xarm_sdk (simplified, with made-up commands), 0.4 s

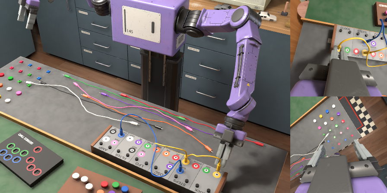R 354 -481 258, 39 -18 -90, -43 -90 0, 94. L 603 559 91, 64 -2 -77, -5 -100 -1, 10. Base. Camera 1394 691 972, -70 -37 -62, -46 89 0
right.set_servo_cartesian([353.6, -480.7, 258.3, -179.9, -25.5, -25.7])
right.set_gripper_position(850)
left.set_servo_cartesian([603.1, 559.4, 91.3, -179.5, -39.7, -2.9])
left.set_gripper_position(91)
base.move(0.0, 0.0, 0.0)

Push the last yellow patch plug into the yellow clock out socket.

right.set_servo_cartesian([353.6, -481.0, 258.1, -179.9, -25.5, -25.7])
left.set_servo_cartesian([602.7, 558.1, 87.5, -180.1, -40.0, -2.2])
left.set_gripper_position(0)
base.move(0.1, 0.0, 0.0)
